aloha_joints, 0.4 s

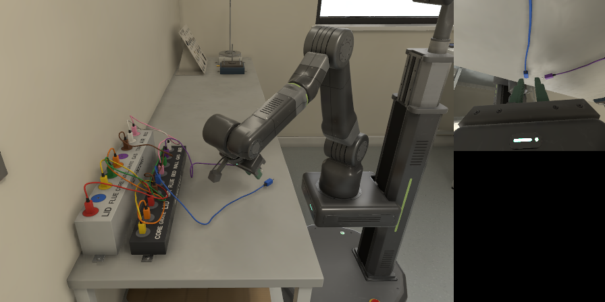R joints -45 38 71 -4 110 -2, 409 238 69, -39 -49 -78, 74 -67 4, 22. Torso joints 253. Base. Camera 494 1053 567, -1 -89 -46, -100 1 0
[-0.788, 0.662, 1.235, -0.071, 1.912, -0.038, 0.20, 0.253, 0.000, 0.000, 0.000]

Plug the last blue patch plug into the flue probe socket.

[-0.796, 0.692, 1.245, -0.057, 1.940, -0.058, 0.20, 0.253, 0.000, 0.000, 0.000]
